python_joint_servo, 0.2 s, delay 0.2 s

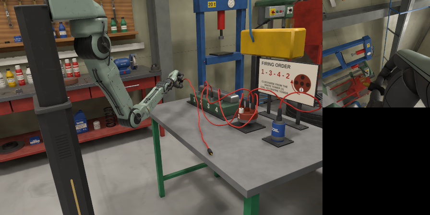R joints -30 18 90 3 -15 -34, 736 378 184, 87 16 -47, 27 64 72, 3, tips 24 39 128, 24 69 131, 8 54 75, -14 52 67. Torso joints 602. Base. Camera -153 -1023 575, 43 85 -32, 88 -47 -8
arm.servo_j([-0.524, 0.315, 1.577, 0.050, -0.265, -0.585])
arm.gripper.move(0.003)
arm.move_thumb(0.024, 0.039, 0.128)
arm.move_index(0.024, 0.069, 0.131)
arm.move_middle(0.008, 0.054, 0.075)
arm.move_ring(-0.014, 0.052, 0.067)
torso.move(0.602)
base.move(0.000, 0.000, 0.000)

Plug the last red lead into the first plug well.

arm.servo_j([-0.503, 0.413, 1.440, 0.045, -0.257, -0.885])
arm.gripper.move(0.000)
arm.move_thumb(0.025, 0.052, 0.122)
arm.move_index(0.027, 0.056, 0.123)
